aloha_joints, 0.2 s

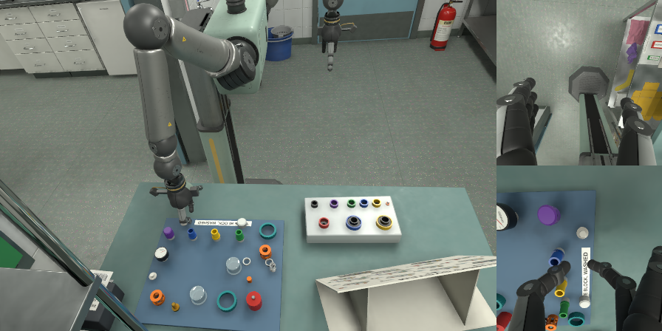R joints 25 145 -122 127 -4 12 -31, -78 -555 81, 1 2 -100, -9 100 2, 26, tips 0 -23 145, 23 103 129, 0 20 146, -23 103 129. L joints 130 39 -110 134 -73 26 -86, 381 155 236, 0 0 -100, 0 -100 0, 126, tips 0 76 145, 23 -74 147, 0 -74 147, -23 -74 147. Torso joints 768. Base. Camera 312 -1157 945, -19 68 -71, 98 14 -12
[2.262, 0.676, -1.915, 2.340, -1.274, 0.455, -1.501, 1.00, 0.000, 0.076, 0.145, 0.023, -0.074, 0.147, 0.000, -0.074, 0.147, -0.023, -0.074, 0.147, 0.434, 2.523, -2.131, 2.210, -0.071, 0.217, -0.548, 0.20, 0.000, -0.023, 0.145, 0.023, 0.103, 0.129, 0.000, 0.020, 0.146, -0.023, 0.103, 0.129, 0.768, 0.000, 0.000, 0.000]

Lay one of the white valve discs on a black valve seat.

[2.263, 0.676, -1.914, 2.340, -1.274, 0.455, -1.501, 1.00, 0.000, 0.076, 0.145, 0.023, -0.074, 0.147, 0.000, -0.074, 0.147, -0.023, -0.074, 0.147, 0.402, 2.451, -2.272, 2.178, 0.090, 0.205, -0.569, 0.20, 0.000, -0.022, 0.145, 0.023, 0.103, 0.129, 0.000, 0.021, 0.146, -0.023, 0.103, 0.129, 0.767, 0.000, 0.000, 0.000]
